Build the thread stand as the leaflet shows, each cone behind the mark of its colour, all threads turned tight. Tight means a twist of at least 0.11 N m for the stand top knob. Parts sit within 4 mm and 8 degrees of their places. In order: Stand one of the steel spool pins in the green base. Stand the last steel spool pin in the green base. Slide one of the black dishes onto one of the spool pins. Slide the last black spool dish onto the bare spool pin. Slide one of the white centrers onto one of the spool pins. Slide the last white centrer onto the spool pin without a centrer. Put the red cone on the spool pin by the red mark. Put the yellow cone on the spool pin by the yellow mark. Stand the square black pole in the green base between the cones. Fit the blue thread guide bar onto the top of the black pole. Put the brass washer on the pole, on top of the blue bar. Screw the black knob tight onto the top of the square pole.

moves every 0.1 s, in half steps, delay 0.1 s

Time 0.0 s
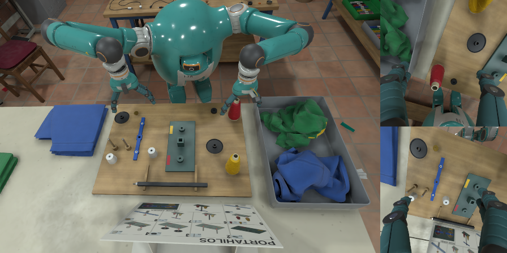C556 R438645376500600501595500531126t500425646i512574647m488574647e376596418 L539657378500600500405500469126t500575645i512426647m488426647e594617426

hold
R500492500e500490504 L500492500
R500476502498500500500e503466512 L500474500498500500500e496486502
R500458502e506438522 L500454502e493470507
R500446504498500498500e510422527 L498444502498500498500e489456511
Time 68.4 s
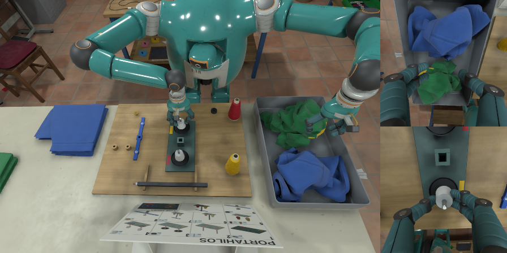C556 R477679378498600500400498503024t500479645i512520647m488520646e409600391 L597645341500600500400500503058t500538645i512463647m488463647e631597407

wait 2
Rt500507498i500493498m500495498
Rt500502499i500498499m500498499
Rt500499500i500501500m500501500
Rt500498500i500502500m500502500
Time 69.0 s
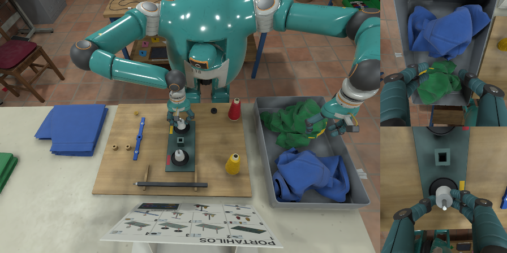C556 R477679378498600500400498503025t500478646i512520647m488520646e409601391 L597645341500600500400500503058t500538645i512463647m488463647e631597407

Rt500497500i500503500m500503500
Rt500496500i500504500m500504500
Rt500489500i500512500m500512500
Rt500487500i500514500m500514500
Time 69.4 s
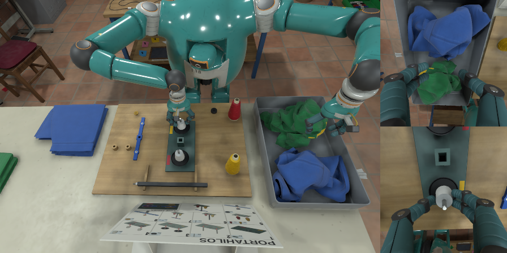C556 R477679378498600500400498503032t500475646i512524647m488523646e409601391 L597645341500600500400500503058t500538645i512463647m488463647e631597407

hold
hold
hold
hold
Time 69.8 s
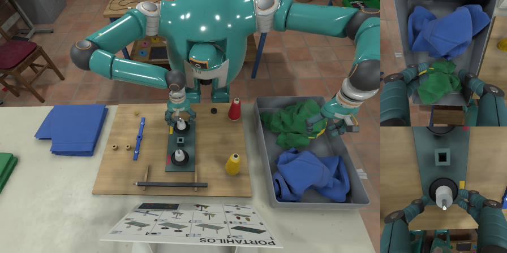C556 R477679378498600500400498503057t500462646i512537647m488536646e409601391 L597645341500600500400500503058t500538645i512463647m488463647e631597407

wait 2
R500496500
R500476500e499480503
R500456500e498468505
R503446501e497466508
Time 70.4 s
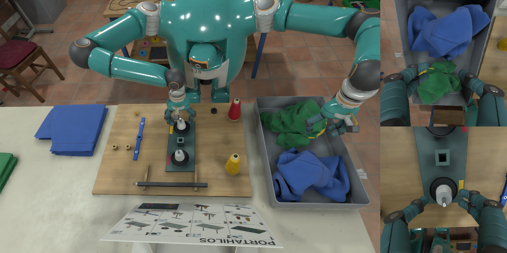C556 R477674378498600500400498503058t500462646i512537647m488537646e408597391 L597646341500600500400500503058t500538645i512463647m488463647e631598407

R507446501
R523450507500504500500
R543458513502506499500
R569468521502508499500
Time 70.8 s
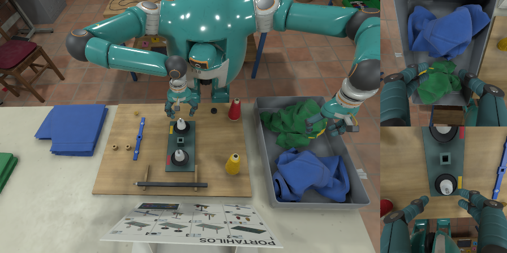C556 R480665380498600500400498505058t500462646i512537647m488537646e410592392 L597645341500600500400500503058t500538645i512463647m488463647e631597407

R589480525500510500500
R597486530499512498500e592484466
R597486530501514497500e594482474
R595484529501512497500
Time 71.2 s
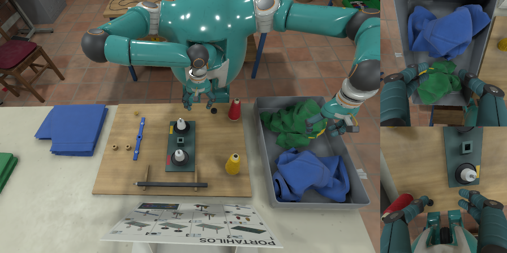C556 R502660386499600500401499514058t500462646i512537647m488537646e430588384 L597646341500600500400500503058t500538645i512463647m488463647e631598407

R595484529499512498500
R596488531500512500500
R597486530499512498500
R595488529501512497500
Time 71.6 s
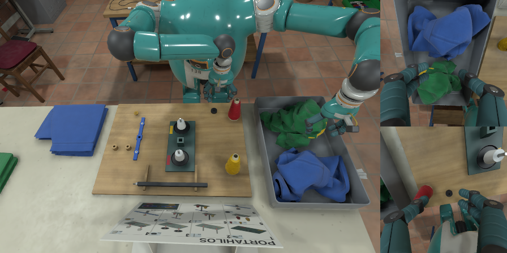C556 R520657391499600500402499522058t500462646i512537647m488537646e447586382 L597646341500600500400500503058t500538645i512463647m488463647e631598407

R587494526501512497500
R564512519499508498500
R538528511
R515522504
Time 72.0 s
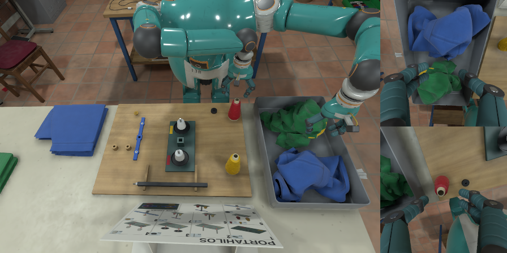C556 R537658396499600500404499529058t500462646i512537647m488537646e466587383 L597646341500600500400500503058t500538645i512463647m488463647e631598407

R503508501
hold
hold
R499522498
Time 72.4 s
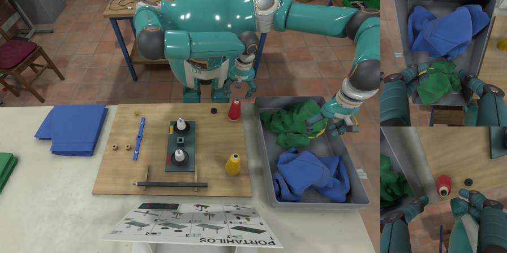C556 R538659396500600500404500529058t500462646i512537647m488537646e467588383 L597645341500600500400500503058t500538645i512463647m488463647e631598407

R500542496
R501550497
R502546499
R500536500
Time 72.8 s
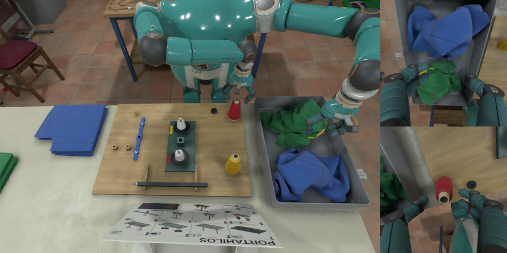C556 R538668395500600500404500529058t500462646i512537647m488537646e467592382 L597646341500600500400500503058t500538645i512463647m488463647e631598407

R500524500
R500512500
hold
hold
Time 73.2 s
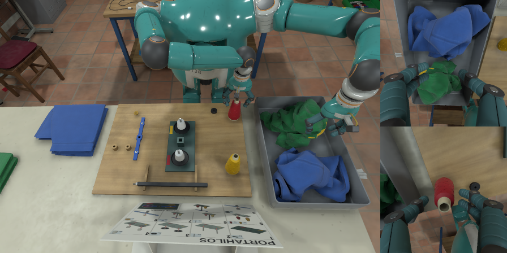C556 R538672395500600500404500529058t500462646i512537647m488537646e468595382 L597645341500600500400500503058t500538645i512463647m488463647e631598407

Rt500504500i500496500m500496501
Rt500505500i500495500m500495501
Rt500505500i500495500m500495500
Rt500505500i500495500m500494500
Rt500505500i500494500m500494500
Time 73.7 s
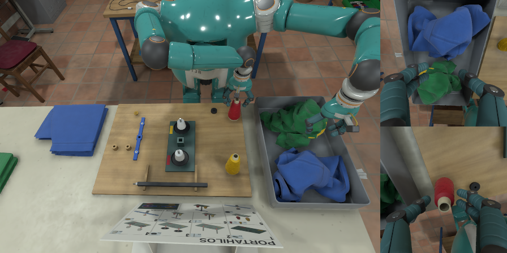C556 R538672395500600500404500529047t500467646i512532647m488531647e468595382 L597645341500600500400500503058t500538645i512463647m488463647e631598407

Rt500506500i500494500m500495500
Rt500506500i500494500m500494500
Rt500506500i500494500m500494500
Rt500506500i500494500m500494500
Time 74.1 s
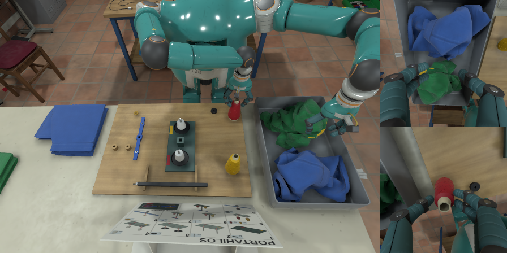C556 R538672395500600500404500529035t500473646i512526647m488525647e468595382 L597645341500600500400500503058t500538645i512463647m488463647e631598407

Rt500503500i500499500m500494500
Rt500504499i500496499m500497499
Rt500511496i500492497m500493497
Rt500517494i500487496m500489496
Rt500517494i500487496m500487496
R500496500t500517494i500486496
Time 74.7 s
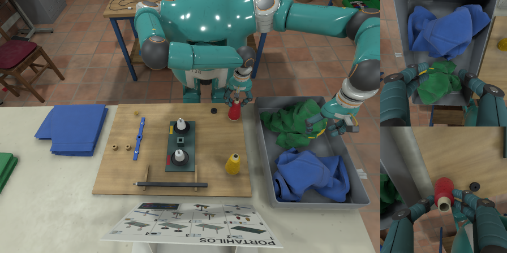C556 R538672395500600500404500529029t500477645i512524647m488522647e468595382 L597646341500600500400500503058t500538645i512463647m488463647e631598407

R497478497
R489456490
R465454468e457468498
R443462447
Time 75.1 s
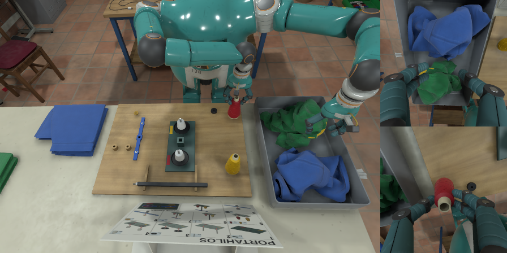C556 R535665392500600500404500529029t500477645i512523647m488522647e464591382 L597645341500600500400500503058t500538645i512463647m488463647e631598407

R428466434
R423468430
R423470428
R423470430
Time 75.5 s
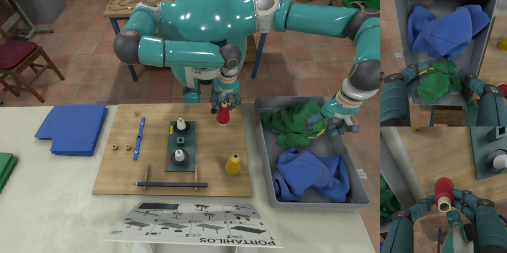C556 R518659378500600500404500528029t500477645i512523647m488522647e446588381 L597645341500600500400500503058t500538645i512463647m488463647e631598407

R422468430
R423468428
R423470428499502503500
R423470430
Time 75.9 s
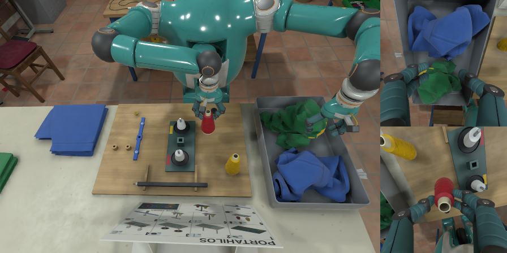C556 R504653364501600500404500529029t500477645i512523647m488522647e434588383 L597645341500600500400500503058t500538645i512463647m488463647e631598407

R423470430
R423470430
R423470430
R428474434
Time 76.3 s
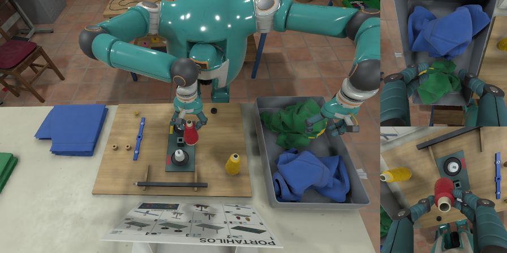C556 R487647350500600500404500529029t500477645i512523647m488522647e424587386 L597645341500600500400500503058t500538645i512463647m488463647e631598407

R443490449
R463506468
R482508484
hold
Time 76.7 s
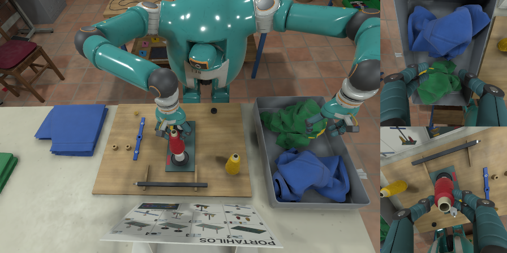C556 R476645340500600500404500529029t500477645i512523647m488522647e420588388 L597646341500600500400500503058t500538645i512463647m488463647e631598407

hold
hold
hold
R504514505
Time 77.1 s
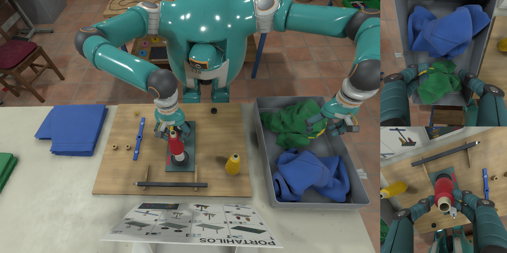C556 R476645340500600500404500529029t500477645i512523647m488522647e420588388 L597645341500600500400500503058t500538645i512463647m488463647e631598407

R506528508e500504500
R503542507
R501546502
R500554500
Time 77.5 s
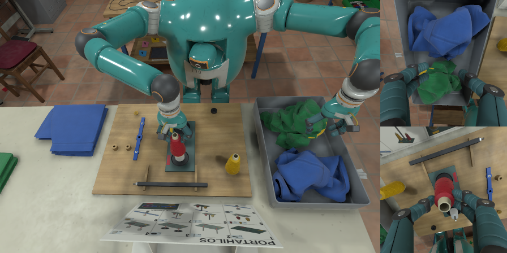C556 R477654341500600500404500529029t500477645i512523647m488522647e420591387 L597646341500600500400500503058t500538645i512463647m488463647e631597407

R500546500
R500538500
R500528500
R500522500
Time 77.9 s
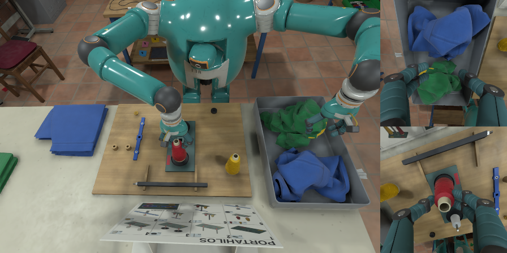C556 R477662341500600500404500529029t500477645i512523647m488522647e419595386 L597646341500600500400500503058t500538645i512463647m488463647e631597407

R500518500
R500512500
hold
hold
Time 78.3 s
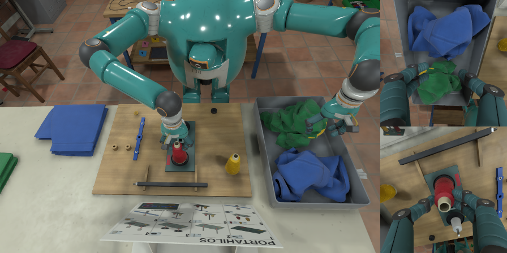C556 R476665341500600500404500529029t500477645i512523647m488522647e419597386 L597646341500600500400500503058t500538645i512463647m488463647e631597407

hold
Rt500509497i500493498m500494498 L466504494
Rt500500501i500499500m500499500 L431508488
Rt500498500i500502500m500502500 L407510484
R500496500t500498500i500503500m500503500 L399510482
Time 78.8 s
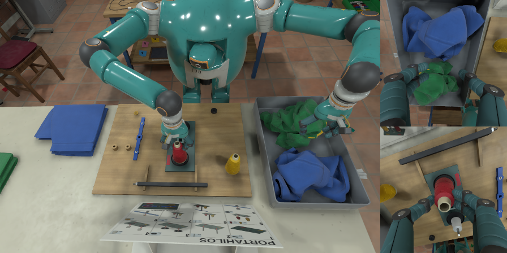C556 R477665341500600500404500529031t500475646i512524647m488523647e419597386 L587647339500600500400500503058t500538645i512463647m488463647e626599400

R500476500t500497499i500504500m500504500 L396512484
R500454500t500493500i500507500m500508500 L396512484
R498442501t500491500i500508500m500509500 L395512482
R490442502i500506500 L395512482
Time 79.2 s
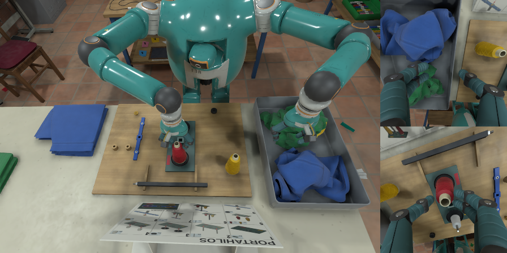C556 R477660341500600500404500529039t500472646i512528647m488527647e419594386 L568649336500600500400500503058t500538645i512463647m488463647e616601392

R466444502500508500500 L393512483
R443448504500516500500 L395510482
R420464508500522500500 L398512483
R408482510500528500500 L406518486
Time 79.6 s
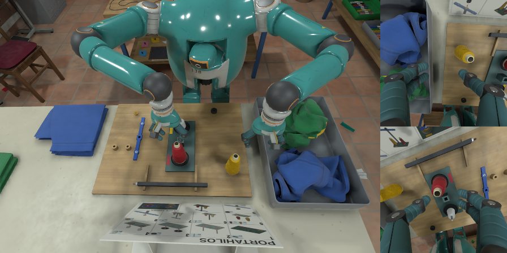C556 R470648342500600500406500535052t500465646i512534647m488534647e414589390 L545651332500600500400500503058t500538645i512463647m488463647e600603382

R399494509502530499500e437490545 L431530490
R396498508502530499500 L462538493
R395498511501530502500 L486528498
R395498511501530502500
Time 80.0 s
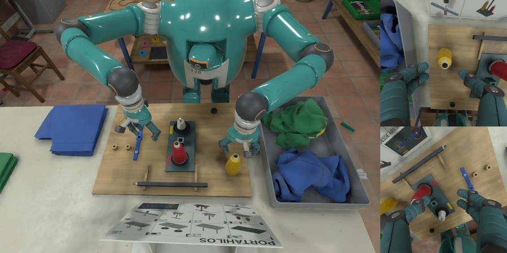C556 R449646344501600500416500554052t500465646i512534647m488534647e401587400 L530657330500600500400500503058t500538645i512463647m488463647e587606377

R395500511500530500500
R399502509500528500500 L500500500500502500500
R413500507500522500500
R433500507501514502500
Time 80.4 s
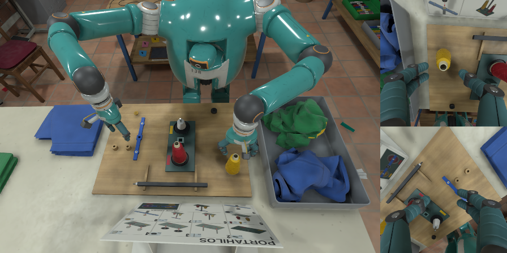C556 R426646347500600500430500571052t500465646i512534647m488534647e390588410 L529658330500600500400500504058t500538645i512463647m488463647e587607377

R464500503
R489500501
hold
hold
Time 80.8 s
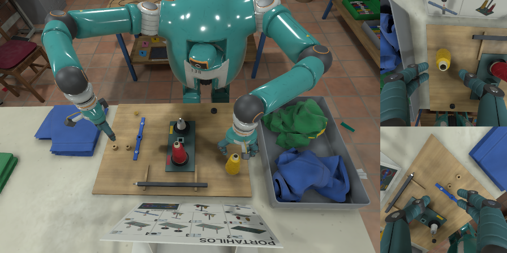C556 R417646348500600501434499575052t500465646i512534647m488534647e387588414 L529658330500600500400500504058t500538645i512463647m488463647e587607377

R500500500
L500504500
L499522498
L499542498
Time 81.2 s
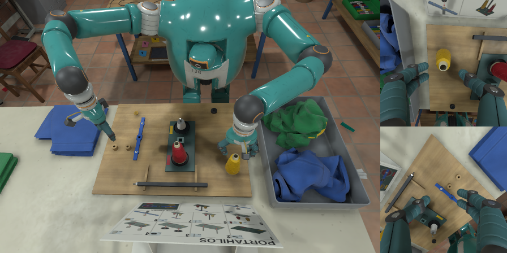C556 R417645348500600501434499575052t500465646i512534647m488534647e387588414 L529660330500600500400500504058t500538645i512463647m488463647e587608377

L499550498
L500546500
L500536500
L500524500
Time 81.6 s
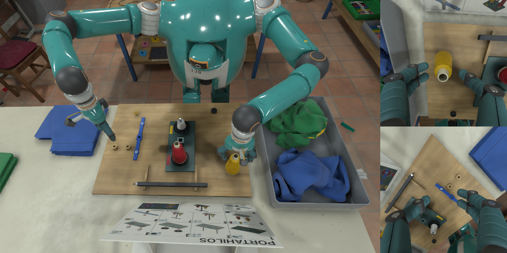C556 R417646347500600501434499575052t500465646i512534647m488534647e387588414 L529669329500600500400500504058t500538645i512463647m488463647e587612377

L498514501
hold
L500500500
hold
Lt500496500i500504500m500504500
Lt500495500i500505500m500505500
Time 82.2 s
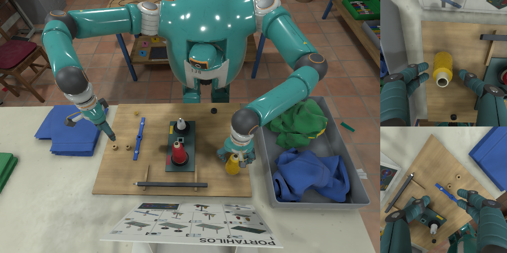C556 R417645348500600501434499575052t500465646i512534647m488534647e387588414 L529672329500600500400500504058t500538645i512463647m488463647e587613377

Lt500495500i500505500m500505500
Lt500495500i500505500m500505500
Lt500495500i500505500m500505500
Lt500495500i500505500m500505500
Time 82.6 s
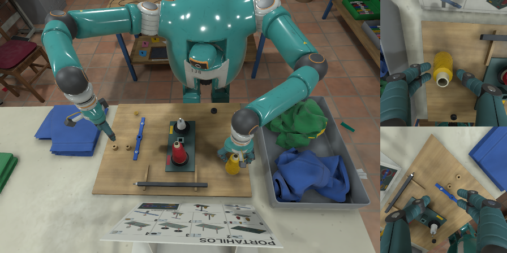C556 R417645348500600501434499575052t500465646i512534647m488534647e387588414 L529672329500600500400500504046t500532645i512469647m488469647e587613377

Lt500495500i500505500m500505500
Lt500495500i500505500m500505500
Lt500495500i500505500m500505500
Lt500495500i500505500m500505500
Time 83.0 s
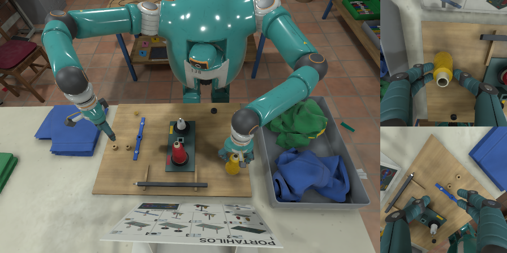C556 R417646348500600501434499575052t500465646i512534647m488534647e387588414 L529672329500600500400500504036t500527645i512474647m488474647e587613377

Lt500501500i500505500m500501500
Lt500501500i500506500
Lt500495499i500503499m500504499
Lt500488497i500506498m500509498
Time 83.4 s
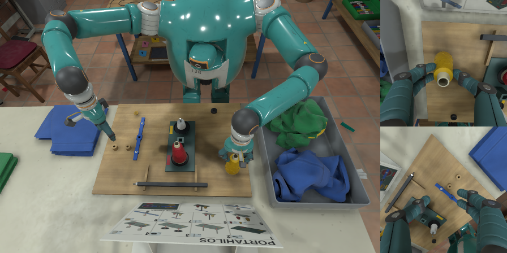C556 R417645348500600501434499575052t500465646i512534647m488534647e387588414 L529672329500600500400500504032t500526646i512478647m488475647e587613377

L498496501i500505498m500508498
L496478502t500488496i500507497m500509497
L487458506t500488496i500508497
L463456519t500487496m500510497
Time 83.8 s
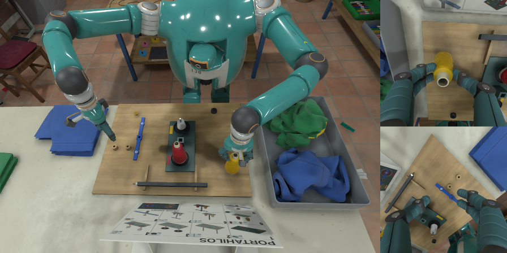C556 R417645347500600501434499575052t500465646i512534647m488534647e387588414 L528667330500600500400500504029t500524645i512479646m488477647e586611377

L434464535i500509497m500511497
L417468540t500485495i500510497m500512497
L414466542t500484494i500512496m500513496
L424450540
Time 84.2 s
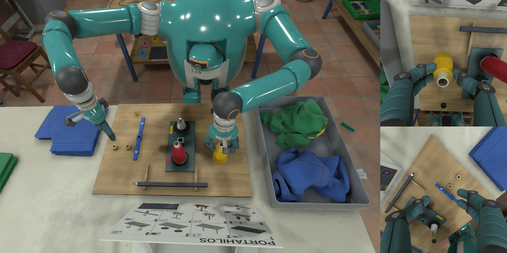C556 R417645347500600501434499575052t500465646i512534647m488534647e387588414 L514661337500600500400500504029t500523645i512479646m488477647e580608376

L437432536
L450426539
L456432549
L452452564
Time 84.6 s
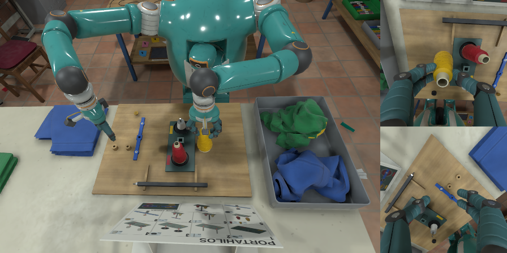C556 R417645347500600501434499575052t500465646i512534647m488534647e387588414 L500645347500600500400500504028t500523645i512479646m488477647e568599376

L447474575
L439490583e462484504
L437496584
L439500583
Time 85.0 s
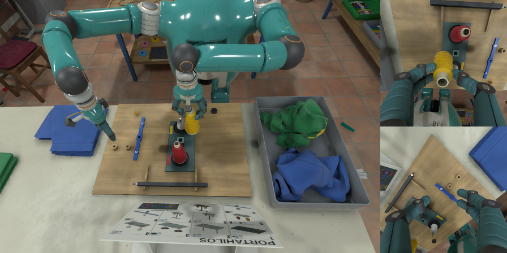C556 R417645347500600501434499575052t500465646i512534647m488534647e387588414 L489642362500600500400500504028t500523645i512479646m488477647e563597376

L445504576
L460510556
L475518536
L490514516
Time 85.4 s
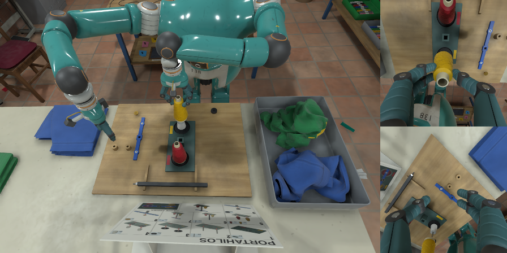C556 R417646348500600501434499575052t500465646i512534647m488534647e387588414 L479644377500600500400500504028t500523645i512479646m488477647e554596377

hold
hold
hold
L499516498
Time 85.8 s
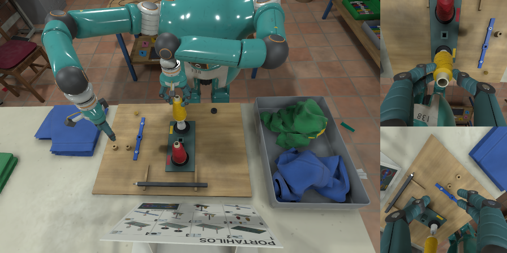C556 R417645347500600501434499575052t500465646i512534647m488534647e387588414 L478645378500600500400500504028t500523645i512479646m488477647e552597378

L498534496
L499544498
L500544500
L500548500
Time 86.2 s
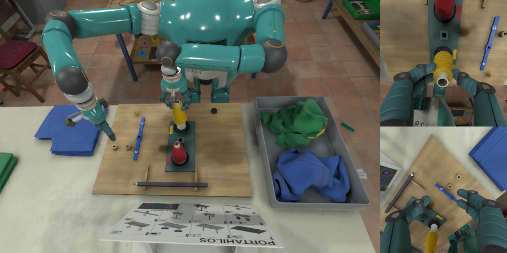C556 R417646347500600501434499575052t500465646i512534647m488534647e387588414 L478652377500600500400500504028t500523645i512479646m488477647e552600377

L498546501
L500536500
L501526502
L501520502
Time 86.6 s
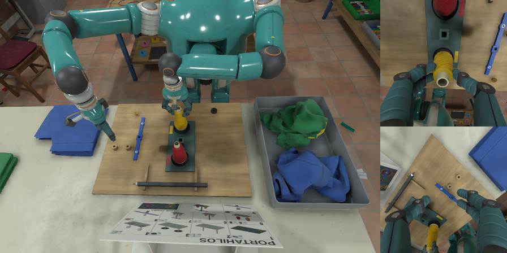C556 R417646347500600501434499575052t500465646i512534647m488534647e387588414 L478661377500600500400500504028t500523645i512479646m488477647e553605377

L500518500
L500510500
hold
hold
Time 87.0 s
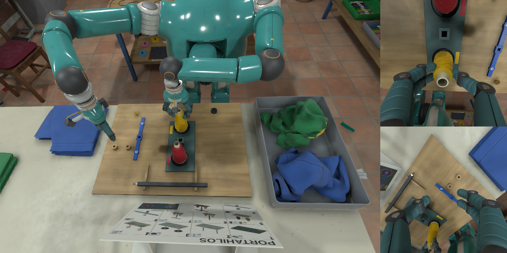C556 R417645347500600501434499575052t500465646i512534647m488534647e387588414 L478664378500600500400500504028t500523645i512479646m488477647e553607376

hold
R523514483502512495500t500505500i500494500m500495500 Lt500492497i500506498m500507498
R545530464503524488500 Lt500501500i500501500m500501500
R556540454504530485500t500505500m500495500e534516454 Lt500501500i500498500m500498500
R558540454504532485500t500506500i500495500m500494500 L499496498t500502500i500497500m500497500
